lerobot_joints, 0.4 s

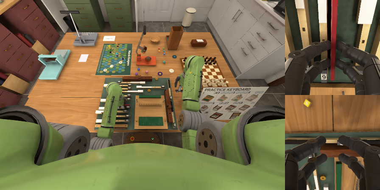R joints 12 -24 89 41 129 135 -62, 474 -280 933, 0 0 -100, -100 0 0, 21, tips 18 -18 146, 18 18 147, -18 18 147, -18 -18 147. L joints -6 -38 59 82 46 -129 -127, 374 166 831, 0 0 -100, 100 -1 0, 3, tips 18 11 146, 18 -9 146, -18 -9 147, -18 11 146. Torso joints 738. Base. Head 0 63. Camera 95 0 1565, 45 0 -89, 0 -100 0
{"right_j1.pos": 11.6, "right_j2.pos": -24.2, "right_j3.pos": 89.3, "right_j4.pos": 41.4, "right_j5.pos": 129.1, "right_j6.pos": 135.4, "right_j7.pos": -62.3, "right_grip.pos": 16, "right_thumb_x.pos": 18.4, "right_thumb_y.pos": -18.2, "right_thumb_z.pos": 146.3, "right_index_x.pos": 18.4, "right_index_y.pos": 18.4, "right_index_z.pos": 146.7, "right_middle_x.pos": -18.4, "right_middle_y.pos": 18.4, "right_middle_z.pos": 146.7, "right_ring_x.pos": -18.4, "right_ring_y.pos": -18.4, "right_ring_z.pos": 146.7, "left_j1.pos": -6.4, "left_j2.pos": -38.4, "left_j3.pos": 59.2, "left_j4.pos": 82.5, "left_j5.pos": 46.4, "left_j6.pos": -129.4, "left_j7.pos": -127.3, "left_grip.pos": 3, "left_thumb_x.pos": 18.4, "left_thumb_y.pos": 10.7, "left_thumb_z.pos": 146.2, "left_index_x.pos": 18.4, "left_index_y.pos": -8.7, "left_index_z.pos": 146.4, "left_middle_x.pos": -18.4, "left_middle_y.pos": -8.6, "left_middle_z.pos": 146.8, "left_ring_x.pos": -18.4, "left_ring_y.pos": 10.7, "left_ring_z.pos": 146.4, "t1.pos": 738.2, "forward.pos": 0.0, "left.pos": 0.0, "turn_left.pos": 0.0, "pan.pos": 0.0, "tilt.pos": 63.1}

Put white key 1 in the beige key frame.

{"right_j1.pos": 11.6, "right_j2.pos": -24.2, "right_j3.pos": 89.3, "right_j4.pos": 41.4, "right_j5.pos": 129.1, "right_j6.pos": 135.4, "right_j7.pos": -62.3, "right_grip.pos": 17, "right_thumb_x.pos": 18.4, "right_thumb_y.pos": -18.3, "right_thumb_z.pos": 146.3, "right_index_x.pos": 18.4, "right_index_y.pos": 18.7, "right_index_z.pos": 146.8, "right_middle_x.pos": -18.4, "right_middle_y.pos": 18.7, "right_middle_z.pos": 146.8, "right_ring_x.pos": -18.4, "right_ring_y.pos": -18.7, "right_ring_z.pos": 146.8, "left_j1.pos": -6.2, "left_j2.pos": -38.6, "left_j3.pos": 59.7, "left_j4.pos": 82.5, "left_j5.pos": 46.8, "left_j6.pos": -130.0, "left_j7.pos": -127.2, "left_grip.pos": 0, "left_thumb_x.pos": 18.4, "left_thumb_y.pos": -5.6, "left_thumb_z.pos": 138.1, "left_index_x.pos": 18.4, "left_index_y.pos": 13.9, "left_index_z.pos": 133.7, "left_middle_x.pos": -18.4, "left_middle_y.pos": 15.0, "left_middle_z.pos": 133.2, "left_ring_x.pos": -18.4, "left_ring_y.pos": -12.5, "left_ring_z.pos": 134.2, "t1.pos": 738.2, "forward.pos": 0.0, "left.pos": 0.0, "turn_left.pos": 0.0, "pan.pos": 0.0, "tilt.pos": 62.9}
